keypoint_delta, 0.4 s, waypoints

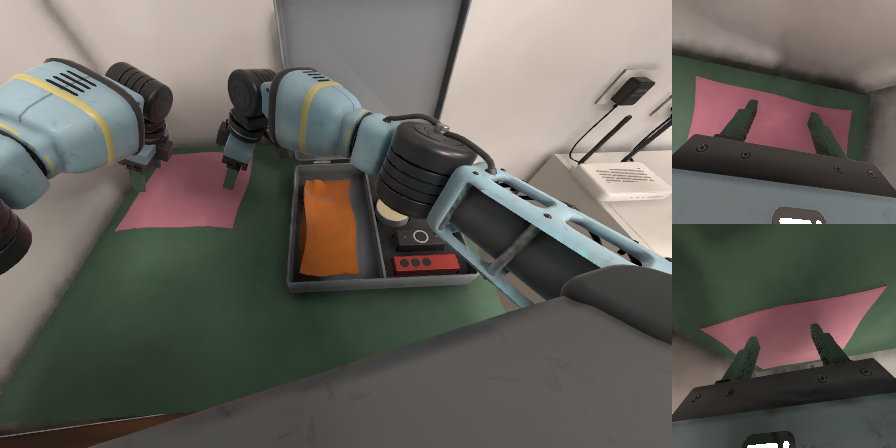R -241 375 417, -51 86 0, 1 1 -100, 72. L -441 377 412, -50 86 -2, -2 1 100, 71. Base. Camera 415, 0 81 58, 100 0 0

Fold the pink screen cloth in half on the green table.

R500526494500500500500500500 L498526495499500498501500498 B499500500
